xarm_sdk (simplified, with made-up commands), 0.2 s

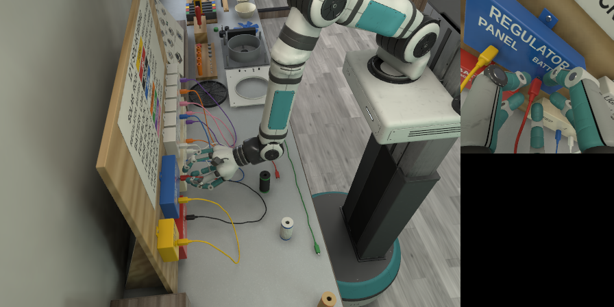R 667 149 255, 93 1 -38, -11 -95 -29, 38, tips 0 -27 146, 25 -8 147, 15 21 147, -16 22 147, -26 -8 147. Base. Camera 561 767 1059, -1 -65 -76, -100 8 -5
arm.set_servo_cartesian([667.3, 148.6, 255.4, -142.9, -61.8, -40.3])
arm.set_gripper_position(203)
arm.move_thumb(0.0, -27.0, 146.3)
arm.move_index(25.1, -8.1, 146.6)
arm.move_middle(15.4, 21.4, 146.9)
arm.move_ring(-16.1, 21.9, 146.8)
arm.move_little(-26.1, -8.0, 146.6)
base.move(0.0, 0.0, 0.0)

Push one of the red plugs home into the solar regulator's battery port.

arm.set_servo_cartesian([660.4, 148.8, 247.9, -140.2, -62.9, -42.7])
arm.set_gripper_position(92)
arm.move_thumb(0.0, -15.5, 146.4)
arm.move_index(14.8, -4.5, 146.6)
arm.move_middle(8.2, 12.0, 147.0)
arm.move_ring(-8.8, 12.6, 146.8)
arm.move_little(-15.2, -4.9, 146.7)
